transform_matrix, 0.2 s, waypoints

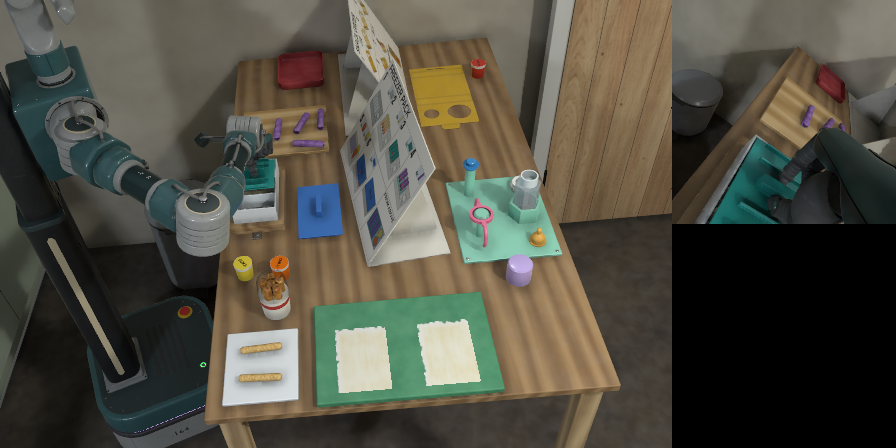R 409 -87 885, 0 1 -100, 36 93 1, 2, tips 15 34 124, 16 56 126, 6 45 63, -10 43 56, -22 42 51. Base. Camera 161 -1414 1995, 22 67 -71, 92 -39 -8
matrix: -0.934 0.357 0.002 0.409 0.357 0.934 0.008 -0.087 0.001 0.008 -1.000 0.885; gripper: 0.002; thumb: 0.015 0.034 0.124; index: 0.016 0.056 0.126; middle: 0.006 0.045 0.063; ring: -0.010 0.043 0.056; little: -0.022 0.042 0.051
base: 0.000 0.000 0.000

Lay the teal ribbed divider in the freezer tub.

matrix: -0.934 0.358 0.003 0.408 0.358 0.934 0.008 -0.087 0.000 0.008 -1.000 0.872; gripper: 0.000; thumb: 0.017 0.048 0.120; index: 0.018 0.042 0.121; ring: -0.010 0.042 0.056; little: -0.021 0.041 0.052
